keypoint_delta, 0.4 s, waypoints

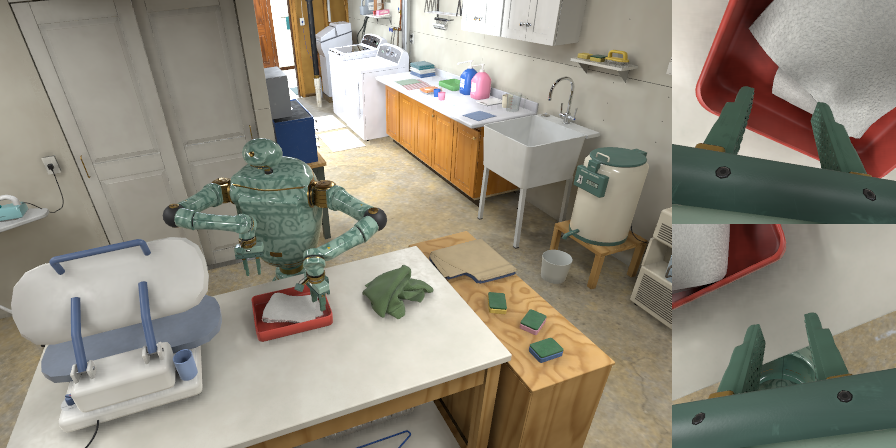R -420 1037 1407, 2 99 -17, -100 0 -8, 36. L -154 1098 1262, -3 100 2, -55 -3 84, 52. Base. Camera 1162, -4 51 86, 100 8 0

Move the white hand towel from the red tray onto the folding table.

R500500500 L505515503511498512481501497 B500500500
